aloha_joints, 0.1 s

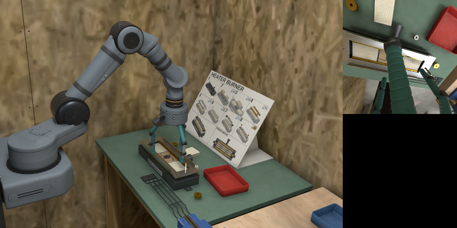R joints -30 33 34 106 -12 47 -76, 561 56 81, -1 0 -100, 87 -50 -1, 128. Torso joints 797. Base. Camera -110 -1090 826, 46 79 -40, 87 -49 3
[-0.519, 0.579, 0.597, 1.847, -0.213, 0.819, -1.324, 1.00, 0.797, 0.000, 0.000, 0.000]

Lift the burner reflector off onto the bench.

[-0.522, 0.581, 0.606, 1.850, -0.210, 0.804, -1.318, 1.00, 0.797, 0.000, 0.000, 0.000]
